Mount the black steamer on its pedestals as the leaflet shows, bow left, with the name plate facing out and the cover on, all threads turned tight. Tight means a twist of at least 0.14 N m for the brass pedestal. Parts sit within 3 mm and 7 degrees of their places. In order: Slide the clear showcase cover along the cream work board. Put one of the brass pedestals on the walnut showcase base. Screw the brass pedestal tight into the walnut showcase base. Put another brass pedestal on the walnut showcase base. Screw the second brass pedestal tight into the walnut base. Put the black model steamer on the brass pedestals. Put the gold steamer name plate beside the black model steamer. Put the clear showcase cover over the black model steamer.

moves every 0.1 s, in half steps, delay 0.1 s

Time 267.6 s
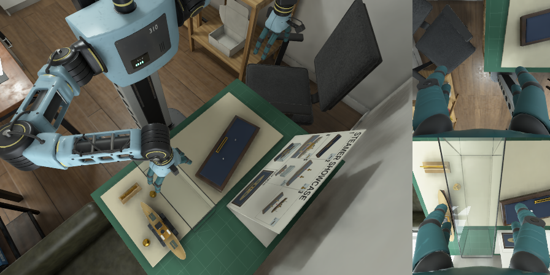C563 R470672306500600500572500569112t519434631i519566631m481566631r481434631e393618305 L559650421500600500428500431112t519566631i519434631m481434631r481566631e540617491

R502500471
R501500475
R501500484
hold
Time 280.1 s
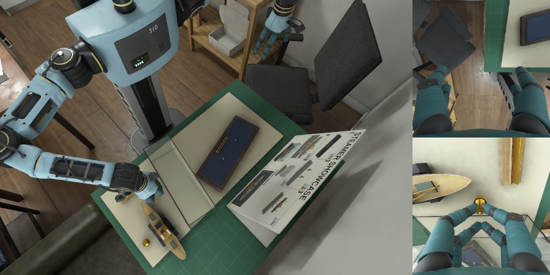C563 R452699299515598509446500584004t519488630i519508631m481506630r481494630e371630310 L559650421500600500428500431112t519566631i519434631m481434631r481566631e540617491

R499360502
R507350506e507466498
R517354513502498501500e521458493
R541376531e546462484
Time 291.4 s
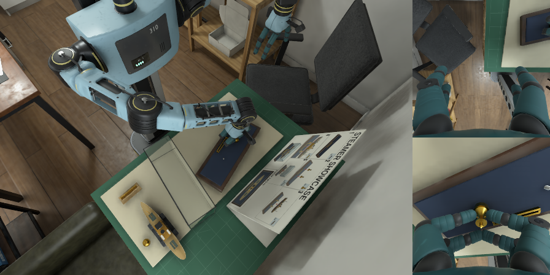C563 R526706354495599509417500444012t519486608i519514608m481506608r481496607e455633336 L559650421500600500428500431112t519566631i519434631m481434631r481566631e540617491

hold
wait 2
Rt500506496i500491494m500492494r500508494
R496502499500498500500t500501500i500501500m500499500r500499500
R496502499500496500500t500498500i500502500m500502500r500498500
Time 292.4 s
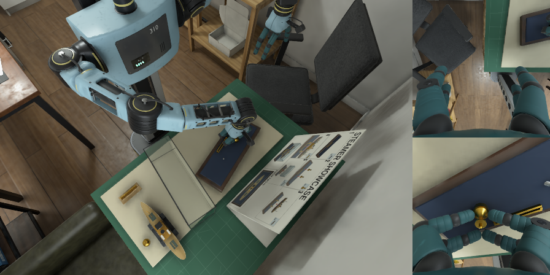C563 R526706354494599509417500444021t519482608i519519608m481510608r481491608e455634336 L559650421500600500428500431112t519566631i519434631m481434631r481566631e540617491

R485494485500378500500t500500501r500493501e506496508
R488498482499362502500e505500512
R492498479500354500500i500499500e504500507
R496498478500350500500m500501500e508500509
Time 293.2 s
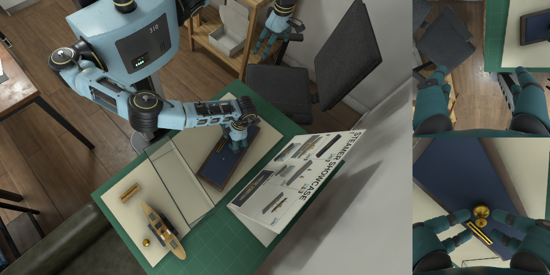C563 R524706348491599495548500412029t519477609i519523609m481522609r481478609e456632337 L559650421500600500428500431112t519566631i519434631m481434631r481566631e540617491

R516498488500350500500e502500501
R517500492500350500500e502496501
R520498497498350499500
R518498501498348499500
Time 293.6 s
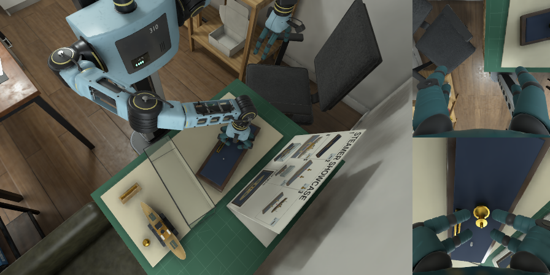C563 R527706346497600490597500478029t519477609i519523609m481522609r481478609e455632337 L559650421500600500428500431112t519566631i519434631m481434631r481566631e540617491

R519500507498348499500
R516500511500348500500
R515498515500350500500e499506498
R510498517500350500500e495506494
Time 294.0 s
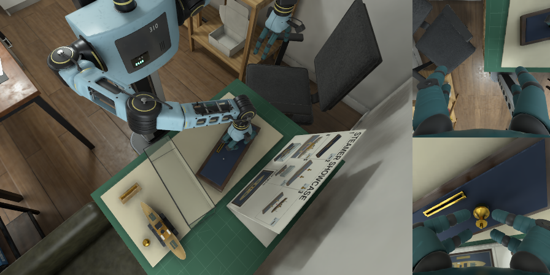C563 R531706346506599491581501559029t519477609i519523609m481522609r481478609e455633336 L559650421500600500428500431112t519566631i519434631m481434631r481566631e540616492

R507498521500350500500e497506497
R502498523500350500500e495510496
R498498522501350498500e497508497
R491498523501350498500e497510497
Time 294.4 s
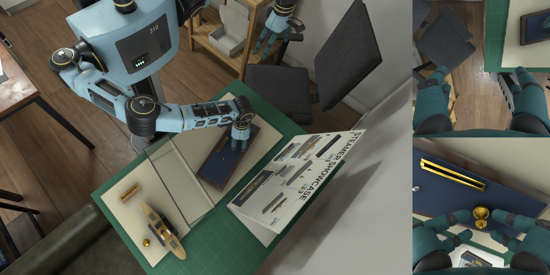C563 R533706350510599499509500600029t519477609i519523609m481522609r481478609e454634335 L559650421500600500428500431112t519566631i519434631m481434631r481566631e540617491

R488500519500348500500e499510504
R482500518500348500500e501510504
R481500515500350500500e505510510
R480500511500362500500e505510510
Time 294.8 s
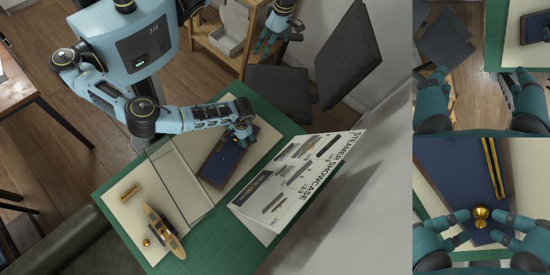C563 R532706353507599507431500572029t519477609i519523609m481522609r481478609e454635334 L559650421500600500428500431112t519566631i519434631m481434631r481566631e540617491

R479502507500380500500e502508507
R484502504500418500500
hold
R496498501500482500500
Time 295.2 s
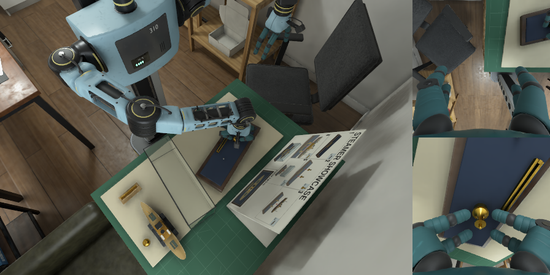C563 R529706355501599510401500511029t519477609i519523609m481522609r481478609e454636335 L559650421500600500428500431112t519566631i519434631m481434631r481566631e540617491

hold
hold
hold
hold
Rt500505500i500495500m500495500r500505500
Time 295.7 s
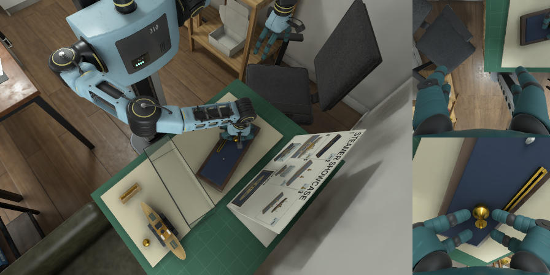C563 R529706355500599510400500503029t519477609i519523609m481522609r481478609e454637335 L559650421500600500428500431112t519566631i519434631m481434631r481566631e540617491

hold
Rt500505500i500495500m500495500r500505500
Rt500505500i500495500m500495500r500505500
Rt500505500i500495500m500495500r500505500
Rt500500499i500495500m500495500r500505500
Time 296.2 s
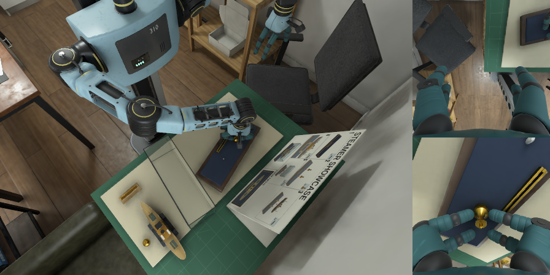C563 R529706355500599510400500503018t519483610i519517609m481517609r481483609e454637335 L559650421500600500428500431112t519566631i519434631m481434631r481566631e540617491

Rt500499499i500501500m500495500r500505500
Rm500495500r500505500
Rm500495500r500505500
Rm500495500r500505500
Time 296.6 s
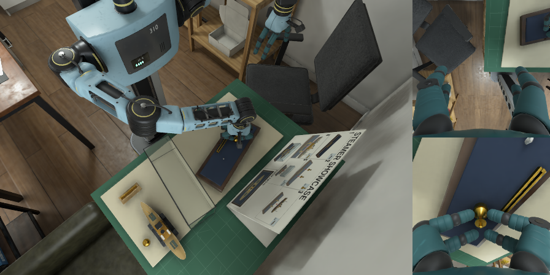C563 R529706355500599510400500504017t519483609i519516609m481511609r481489609e454636335 L559650421500600500428500431112t519566631i519434631m481434631r481566631e540617491

Rm500495500r500505500
Rt500502499i500497498m500498498r500503498
Rt500503498i500495498m500498497r500503497
Ri500495498m500497497
R498500499501516498500
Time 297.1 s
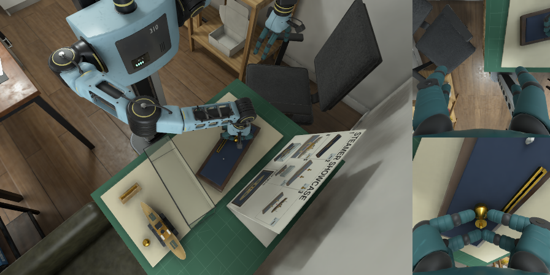C563 R529706355500599510400500504014t519485608i519515608m481507608r481494608e454636335 L559650421500600500428500431112t519566631i519434631m481434631r481566631e540617491

R502500499501544498500t500503499i500496499r500503498
R507500496500580500500i500496498m500496498
R512500493500614500500i500495498r500504497e500496500
R513500489500636500500t500504498i500495497m500495497r500505497e500492500
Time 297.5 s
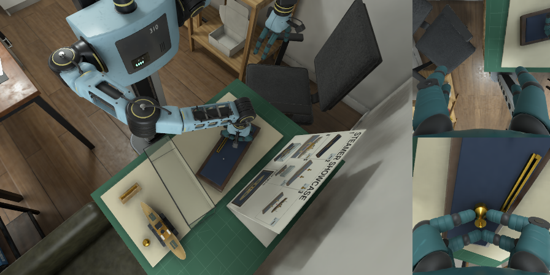C563 R530706355503599510405500530014t519484608i519514608m481506608r481494608e454637335 L559650421500600500428500431112t519566631i519434631m481434631r481566631e540617491

R513500485501648498500e499490498
R510502480501652498500t500505497i500493496m500494496r500506496e502492501
R506502479501654498500e503492503
R500502477501654498500t500506497i500492495m500493495r500507495e503492503
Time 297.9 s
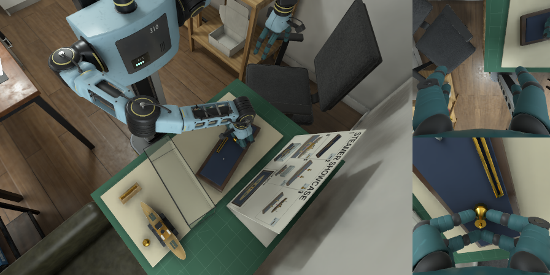C563 R533706352509599504457500590013t519485608i519514608m481506608r481494608e454635334 L559650421500600500428500431112t519566631i519434631m481434631r481566631e540617491

R496502476501654498500e505492506
R490502476501654498500t500507496i500491494m500492494r500508493e507496506
R486502477500654500500e505496510
R482502482500654500500t500507495i500489493m500491493r500509492e509496513
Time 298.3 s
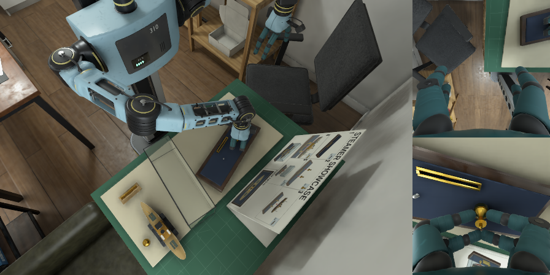C563 R533706348509599495542500591013t519485608i519515608m481505608r481494608e454633335 L559650421500600500428500431112t519566631i519434631m481434631r481566631e540617491

R479502486500652500500
R476500489498652499500t500508495i500488492m500490492r500510492
R473500494498652499500
R473500499498654499500t500509494i500487491m500489491r500511491e504500509
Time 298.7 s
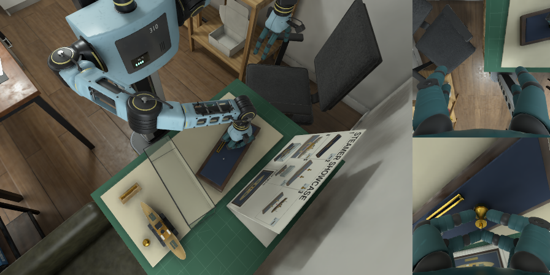C563 R530706346502599490596500528013t519485608i519515608m481505607r481495607e455633336 L559650421500600500428500431112t519566631i519434631m481434631r481566631e540617491

R472502502500654500500e507498510
R475502507500654500500i500485490m500488490r500512490
R478502512500654500500
R480502517500654500500t500510493i500484489m500488489r500513489
